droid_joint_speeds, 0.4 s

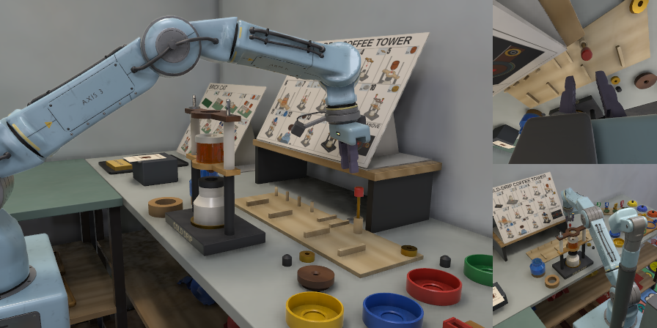R joints 12 51 -4 52 -21 82 -21, 730 -166 954, 13 -4 -99, -31 -95 0, 29. Torso joints 441. Camera 115 -840 1146, 48 85 -21, 87 -49 0

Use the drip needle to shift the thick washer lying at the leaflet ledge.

[0.02, 0.19, -0.06, -0.32, -0.02, 0.15, 0.10, 0.60, 0.000]
